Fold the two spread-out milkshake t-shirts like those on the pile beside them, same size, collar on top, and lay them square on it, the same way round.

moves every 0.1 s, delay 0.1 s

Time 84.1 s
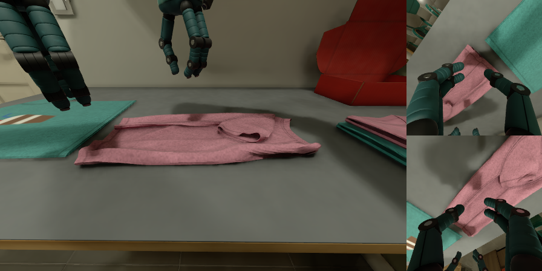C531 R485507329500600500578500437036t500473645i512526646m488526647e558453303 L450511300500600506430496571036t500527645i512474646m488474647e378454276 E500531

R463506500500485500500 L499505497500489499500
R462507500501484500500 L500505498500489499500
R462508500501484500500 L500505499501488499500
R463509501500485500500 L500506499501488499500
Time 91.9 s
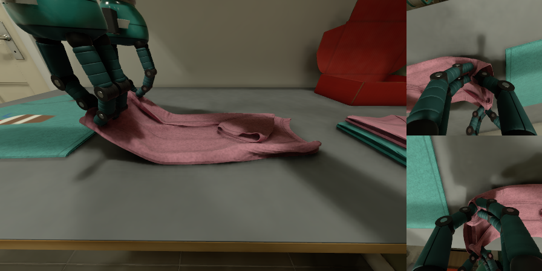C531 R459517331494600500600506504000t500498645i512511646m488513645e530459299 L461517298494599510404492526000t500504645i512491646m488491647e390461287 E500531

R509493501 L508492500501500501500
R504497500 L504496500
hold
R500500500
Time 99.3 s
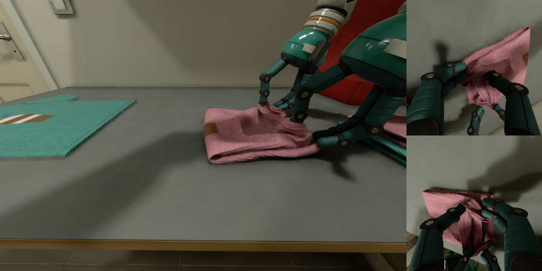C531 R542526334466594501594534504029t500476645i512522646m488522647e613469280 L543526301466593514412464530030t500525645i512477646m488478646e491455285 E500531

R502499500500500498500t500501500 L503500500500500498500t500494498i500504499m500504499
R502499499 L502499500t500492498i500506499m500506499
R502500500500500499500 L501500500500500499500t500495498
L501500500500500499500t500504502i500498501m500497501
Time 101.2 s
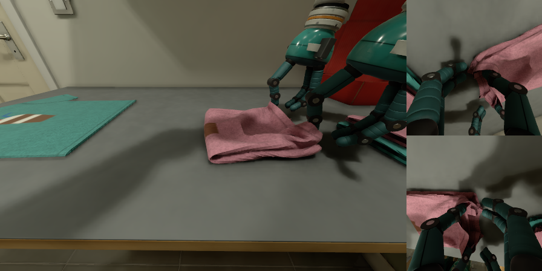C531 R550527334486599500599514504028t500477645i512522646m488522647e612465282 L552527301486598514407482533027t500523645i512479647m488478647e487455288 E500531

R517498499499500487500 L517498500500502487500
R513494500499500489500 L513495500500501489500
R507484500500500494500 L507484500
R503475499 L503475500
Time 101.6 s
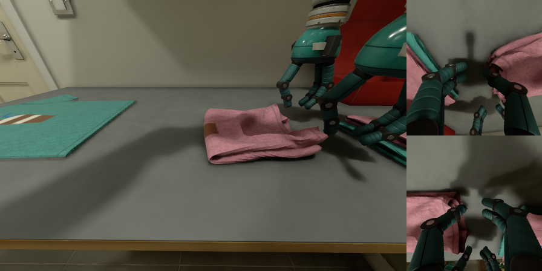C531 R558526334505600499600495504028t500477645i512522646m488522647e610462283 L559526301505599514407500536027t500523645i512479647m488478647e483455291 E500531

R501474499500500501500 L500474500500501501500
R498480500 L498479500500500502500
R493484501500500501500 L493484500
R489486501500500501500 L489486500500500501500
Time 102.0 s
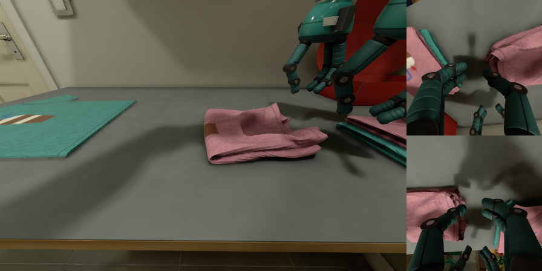C531 R558516334505600500600495504028t500477645i512522646m488522647e610458283 L560516301505599514407500536027t500523645i512479647m488478647e483450290 E500531

R484487500500500502500 L484487500500500502500
R479488500 L480488500
R475489500500500501500 L475489501
R471491501500500501500 L472491501499500501500
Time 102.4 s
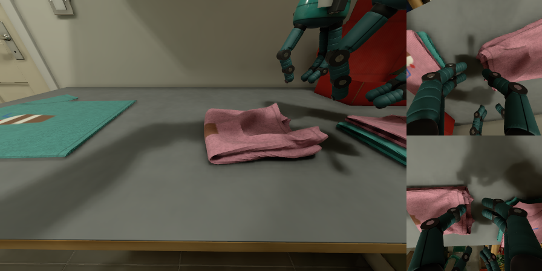C531 R552510334503600500600497504028t500477645i512522646m488522647e607456286 L553510301503599514407498535027t500523645i512479647m488478647e477445293 E500531

R469493500 L469493501499500502500
R468494500500500502500 L468495500500500502500
R470496500 L470496500
R473498501 L473498500
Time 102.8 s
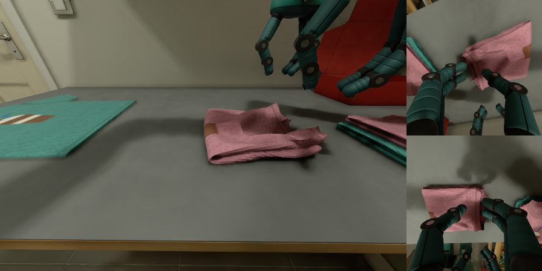C531 R539507334502600500600498504028t500477645i512522646m488522647e599456291 L540507301502599514407496536027t500523645i512479647m488478647e465442297 E500531

R479500500 L479499501
R485500500 L485500501500500501500
R493500500500500501500 L493500500
hold
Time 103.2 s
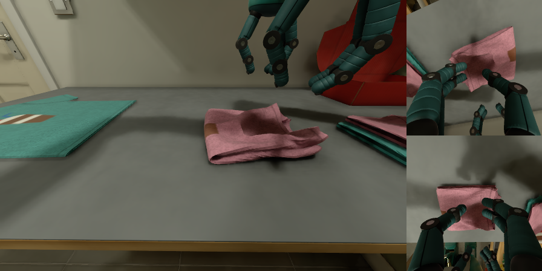C531 R529506334501600500600499504028t500477645i512522646m488522647e592456295 L531506301501599514407496536027t500523645i512479647m488478647e457441300 E500531

hold
R500500500 L500500500
R499500500t500495500i500505500m500505500 L499500500t500504500i500495500m500496500
R494501499500500499500t500493500i500507500m500507500 L494500500499499500500t500507500i500493500m500493500
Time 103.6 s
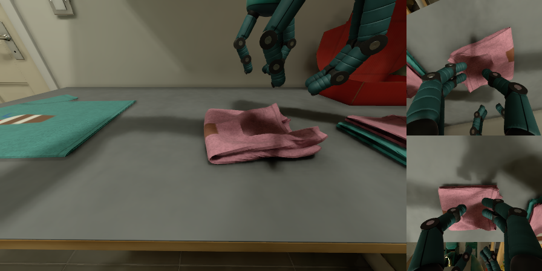C531 R529506334500600500600500504028t500477645i512522646m488522647e592456295 L530506301501599514407495536027t500523645i512479647m488478647e456441300 E500531

R487501499t500494500m500506500e489496505 L487501499499499499500t500506500m500494500
R479503498500500498500 L479503498499500498500
R474505497500500497500 L473506498499500497500e472486500
R471509496500500497500 L471508499498499497500e471472495
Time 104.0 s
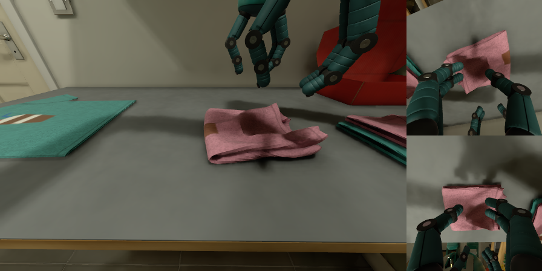C531 R524507334502600500600498504040t500471645i512528646m488528647e587455297 L525507300502599513406497535040t500529646i512472647m488472647e450441301 E500531

R472510496500500497500 L472509498498499497500e474469492
R476513496500500497500e484501504 L475513498498499497500e477477493
R479514498500500497500e477508507 L478514499498499496500e481484494
R482517498500500496500 L481516499498499497500e485489495
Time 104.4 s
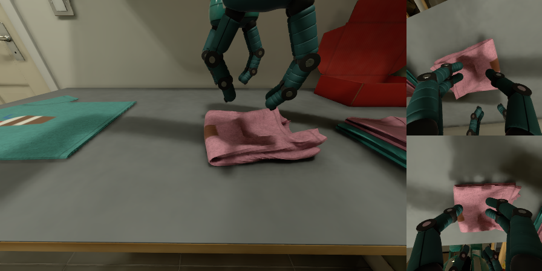C531 R512512332507600500600493504041t500470645i512528646m488528647e576456300 L514511300507599511406502534041t500530646i512472647m488472647e439430298 E500531

R484515499500500497500 L485514500498499497500e489489495
R488518499500500497500 L489518499498499497500e497486494
R491520500500500497500 L491520499498499497500e506482492
R493521501500500497500 L494521500499498497500e516478490
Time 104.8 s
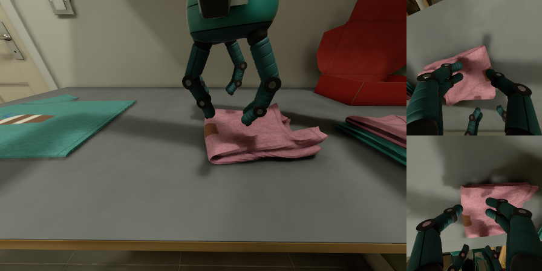C531 R505518331512599500599488504041t500470645i512528646m488528647e568460303 L507518299511599508406508533041t500530646i512472647m488472647e435425296 E500531

R495523500500500498500 L495522500499498498500e524480490
R497520500 L497519500499498499500e523485492
R499513500500500499500 L498513501499499499500e518491494
R500507500 L499507501e509496497
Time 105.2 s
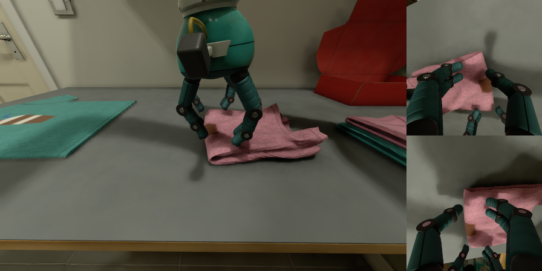C531 R503528331515599499599485504041t500470645i512528646m488528647e563465303 L505527299515599507405512530041t500530646i512472647m488472647e443417292 E500531

hold
hold
hold
hold
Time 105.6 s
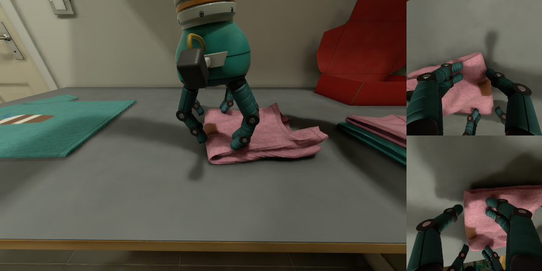C531 R503529331516599499599484504041t500470645i512528646m488528647e563465303 L504529299515599506405513530041t500530646i512472647m488472647e445416291 E500531

R500501500 L500501500
R501503500 L500502500
R501504500 L500503500
R501504500 L501503500
R500503500 L501503500
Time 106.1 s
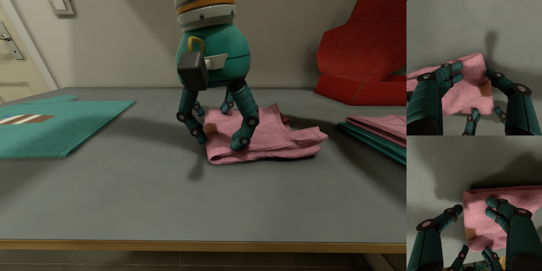C531 R503530331516599499599484504041t500470645i512528646m488528647e563466303 L504529299515599506405513530041t500530646i512472647m488472647e446416291 E500531

R500503500 L500503500
R500503500 L500503500
R500504500 L501502500
R500503500 L501502501
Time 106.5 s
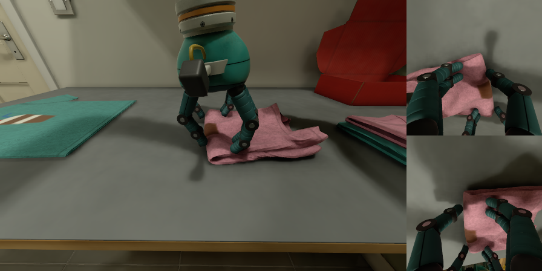C531 R504531331516599499599484504041t500470645i512528646m488528647e563466303 L505531299515599506405513530041t500530646i512472647m488472647e446417292 E500531

R501503500 L501503501
R501503500 L500503500
R501504500 L500502500
R501503500 L500502500
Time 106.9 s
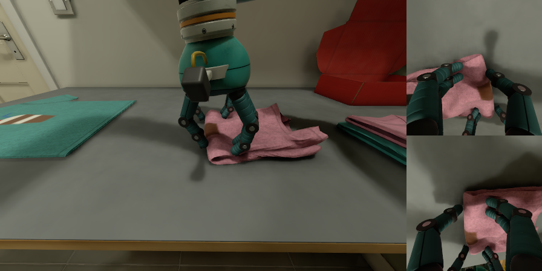C531 R504533331516599499599484504041t500470645i512528646m488528647e563467303 L505532300515599506405513530041t500530646i512472647m488472647e447418292 E500531

R500503500 L501502500
R501503500 L501502500
R501504500 L500503501
R501503500i500500501 L500503501
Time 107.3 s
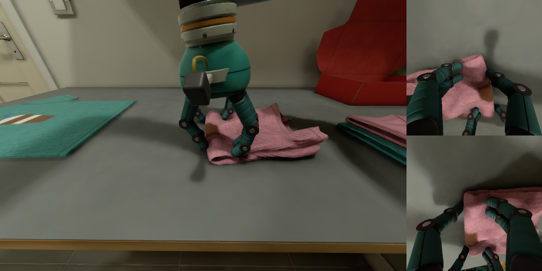C531 R504534331516599499599484504041t500470645i512528646m488528647e563468303 L505533299515599506405513530041t500530646i512472647m488472647e448418292 E500531

R500503500 L500503500
hold
L501502500
hold
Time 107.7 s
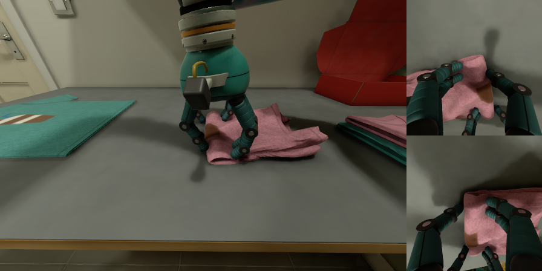C531 R504535331516599500599484504041t500471645i512528647m488528646e563468303 L505534300515599506405513530040t500530646i512472647m488472647e450418292 E500531

Ri500501500
Lm500499500
hold
R501502500t500503500i500495500m500496500 Lt500496500i500504500m500504500
Rt500504500m500495500 L500501500t500495500i500505500
Ri500495500 L501502500t500495500i500505500m500505500
R501502500t500504500i500494500m500495500 Lt500495500i500505500m500505500
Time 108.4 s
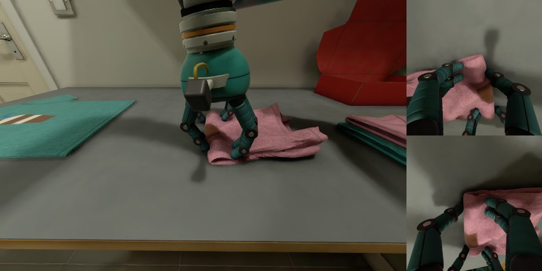C531 R504535331516599500599484504037t500472645i512526647m488526646e563468303 L505534300515599506405513530036t500527646i512474647m488474647e450418292 E500531

R501503500t500504500m500495500 L501502500t500495500i500505500m500505500
R501503500t500504500i500494500m500495500 L501502500t500495500i500505500m500505500
R501502500t500504500i500494499m500495500 L502502500t500494500i500505500m500505500
R501503500t500504501i500494500m500495500 L501502500500499500500t500494500i500505500m500506500
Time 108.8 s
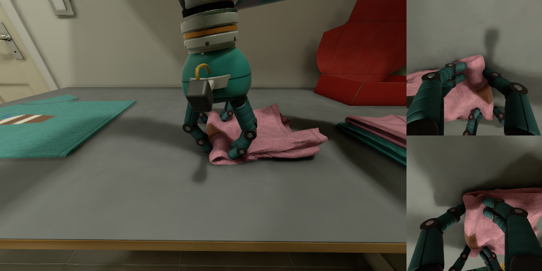C531 R505535332516599500599484504029t500477645i512523647m488523647e564468303 L506534300515599506405513530028t500523646i512479647m488477647e451417291 E500531

R501503500t500504501i500494500m500495500 L501503500t500494500i500506500m500506500
Rt500505500i500494500m500494500 L501503500500500500500t500494500i500506500m500506500
R500503500t500506500i500493500m500494500 Lt500493499i500506499m500507499
R501503500t500507499i500493499m500494499 L500502500t500493499i500507499m500507499
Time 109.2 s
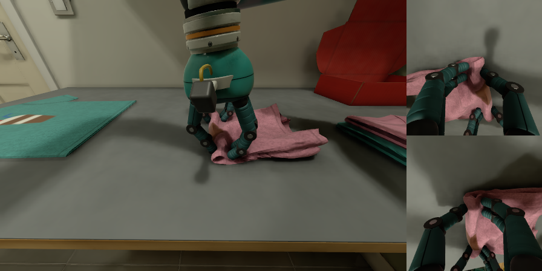C531 R505535332516599500599484504022t500481646i512520647m488520647e564468303 L507534299516599507405513529020t500518646i512483647m488480647e453416290 E500531

Ri500498499m500493499 Lt500493499i500507499
Rt500507499m500493499 L500503500t500494499m500501499
R501503500 Lt500494499i500506499
Rt500503500m500494500 Lt500493497i500506498m500505498
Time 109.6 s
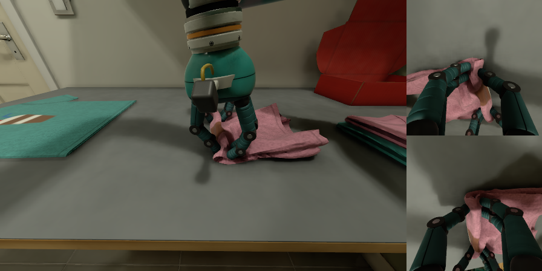C531 R506535332516599500599484504014t500486646i512518647m488516647e565468303 L507534299516598507405513530012t500514646i512487647m488483647e454416290 E500531

Rt500499500 Lt500484492i500513494m500514495
Rt500501500m500498499 Lt500475486i500521490m500521492
Rt500512495i500491497m500490496 Lt500474485i500522489m500522491
Rt500522489i500484494m500483492 Lt500476486i500521490
